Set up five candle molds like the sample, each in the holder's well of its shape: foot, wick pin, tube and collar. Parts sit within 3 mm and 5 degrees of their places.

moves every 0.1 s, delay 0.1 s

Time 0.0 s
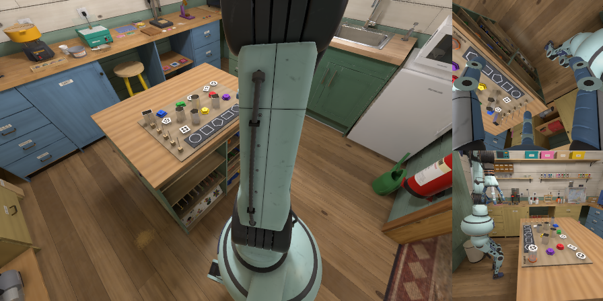C552 R533592386500600499461499408142t500418647i571541647m429541647e514510303

hold
B500499500
B501497498
B501493496
B502489495
B502486493
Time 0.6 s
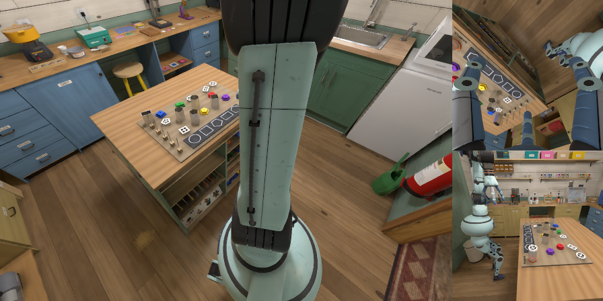C552 R533592386500600499461499408142t500418647i571541647m429541647e514510304

B502483492
B503480490
B504477488
B504474487
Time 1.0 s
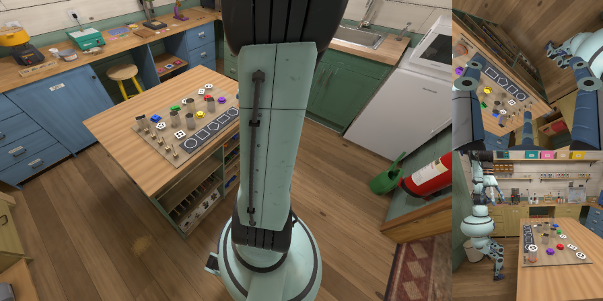C552 R533592386500600499461499408142t500418647i571541647m429541647e514510305

B504472486
B505470485
B505468484
B505465482
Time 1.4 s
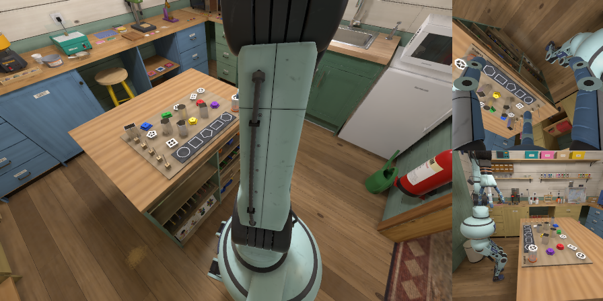C552 R533592386500600499461499408142t500418647i571541647m429541647e514510306

B505464482
B506462481
B506462481
B505462481
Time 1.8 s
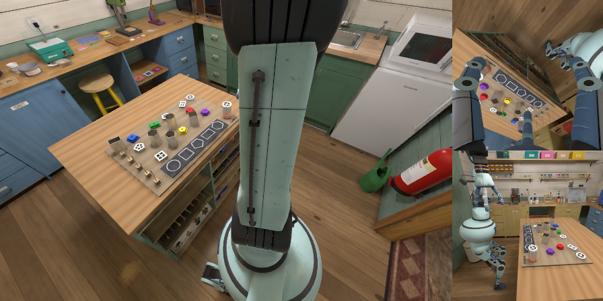C552 R533592386500600499461499408142t500418647i571541647m429541647e514510304

B505461480
B506461480
B506461480
B506462481
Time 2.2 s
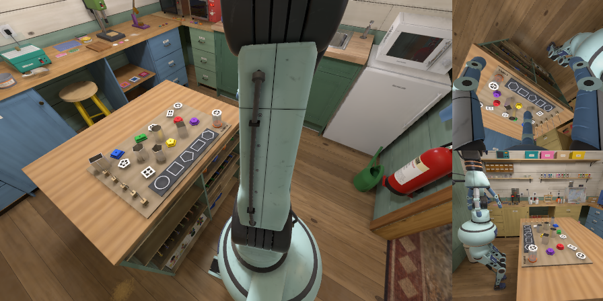C552 R533592386500600499461499408142t500418647i571541647m429541647e514510305

B505462481
B505464482
B505466483
B505467484
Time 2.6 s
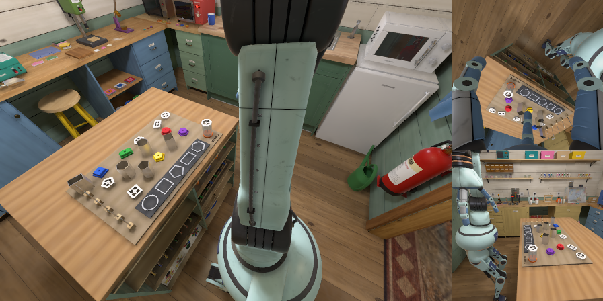C552 R533593386500600499461499408142t500418647i571541647m429541647e514510303

B505470485
B505471486
B504474487
B503476488
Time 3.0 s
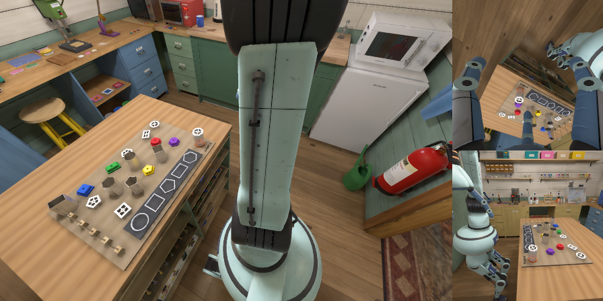C552 R533592386500600499461499408142t500418647i571541647m429541647e514510303

B503479489
B503483491
B502486493
B502489495
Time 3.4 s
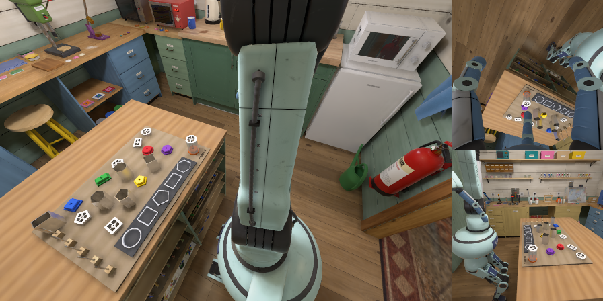C552 R533593386500600499461499408142t500418647i571541647m429541647e514510303

B501493496
B501496498
hold
hold
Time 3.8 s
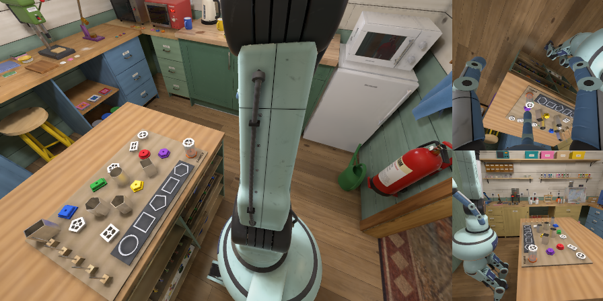C552 R533592386500600499461499408142t500418647i571541647m429541647e514510303

hold
hold
R494498499500501500500t500505500i495497500m505497500
R485497498500503500500t500512500i490494500m510494500
